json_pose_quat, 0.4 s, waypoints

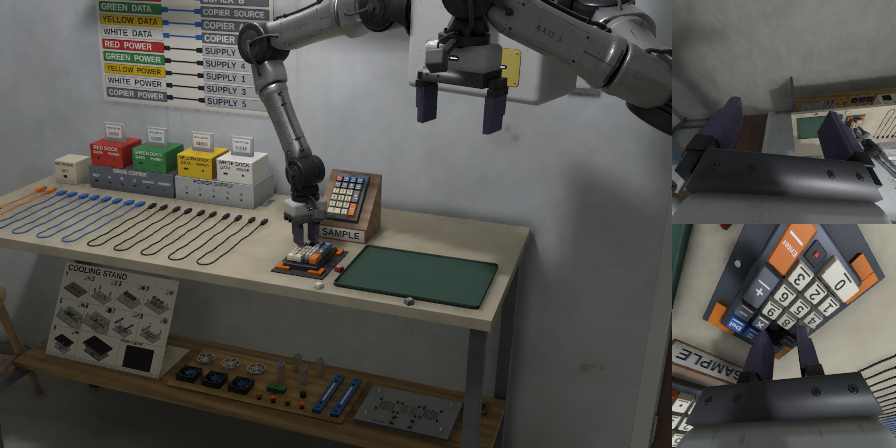R 71 -439 50, 0 0 -100, 93 -36 0, 30. L 524 225 538, 0 0 -100, 0 -100 0, 94. Base. Camera 1516 783 800, -74 -58 -35, -62 79 1
{"right": {"position": [0.071, -0.439, 0.050], "rotation": [0.002, -0.825, -0.566, -0.002], "gripper": 0.030}, "left": {"position": [0.524, 0.225, 0.538], "rotation": [0.000, -1.000, 0.000, 0.000], "gripper": 0.094}, "base": [0.000, 0.000, 0.000]}

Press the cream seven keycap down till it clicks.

{"right": {"position": [0.072, -0.439, 0.052], "rotation": [-0.002, -0.824, -0.566, 0.002], "gripper": 0.032}, "left": {"position": [0.523, 0.225, 0.538]}}
